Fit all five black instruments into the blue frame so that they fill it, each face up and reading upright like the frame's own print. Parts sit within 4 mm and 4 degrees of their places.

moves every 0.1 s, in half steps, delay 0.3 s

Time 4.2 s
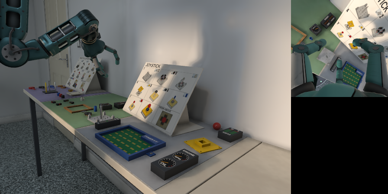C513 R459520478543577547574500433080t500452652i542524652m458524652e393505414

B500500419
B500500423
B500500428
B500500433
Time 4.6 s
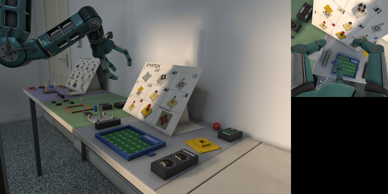C513 R474521459553577536556500417080t500452652i542524652m458524652e395505413

B500500439
B500500448
R498500501 B500500456
B500500465
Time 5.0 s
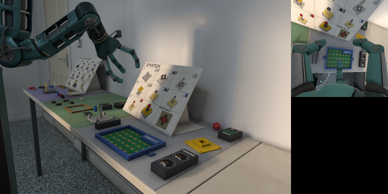C513 R483521439560577523536500407080t500452652i542524652m458524652e396505412

R500500503 B500500475
B500500485
B502500494
B510500497
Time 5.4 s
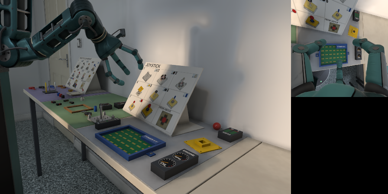C513 R486521427562577515523500403080t500452652i542524652m458524652e396505411

B525500496
B540500492
R513504500 B551499488
B557499486
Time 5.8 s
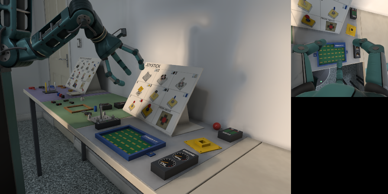C513 R488520424563577513521500402080t500452652i542524652m458524652e398505411

B559499487
B556499488
B547500489
B535500492
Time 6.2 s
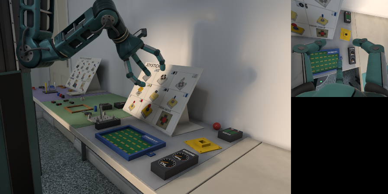C513 R509521421563577511517500402080t500452652i542524652m458524652e417505410

B520500495
hold
hold
hold
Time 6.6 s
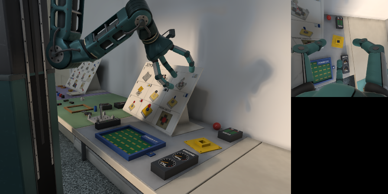C513 R530521417563577509515500401080t500452652i542524652m458524652e438505409

hold
hold
hold
R503506500
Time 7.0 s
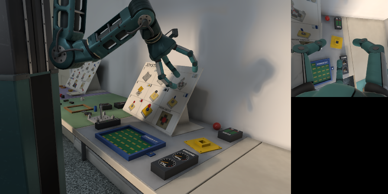C513 R530520416563577509514500401080t500452652i542524652m458524652e440505409

R497516500e500516500
R496532501e500534500
R497542500e500544500
R503544500e500544500
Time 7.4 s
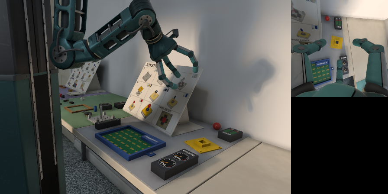C513 R531521416563577509514500401080t500452652i542524652m458524652e439505409

R503536500e503542500
R500520500e503526500
hold
hold
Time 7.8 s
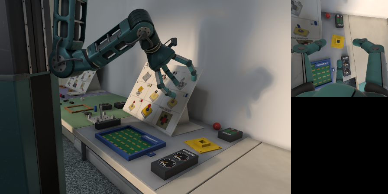C513 R531529416563577509514500401080t500452652i542524652m458524652e439513409

R500500500
hold
hold
R510508500498494497500
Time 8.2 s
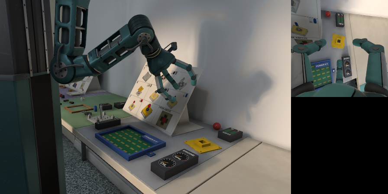C513 R531531416563577509514500401080t500452652i542524652m458524652e440516409

R520516500494488495500
R536526498488478491500
R552534498484470489500
R564538501480464487500
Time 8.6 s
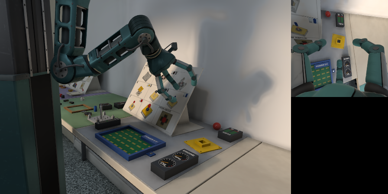C513 R532532416564576510516499401080t500452652i542524652m458524652e440516409

R574540504479458486500
R580538506479454486500
R584536508480454487500
R587538512484454489500
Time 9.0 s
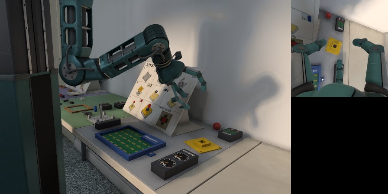C513 R542539416567573515535487407080t500452652i542524652m458524652e449517406

R587540512487452493500
R580538512491458494500
R567534512493466498500
R548528514494476499500
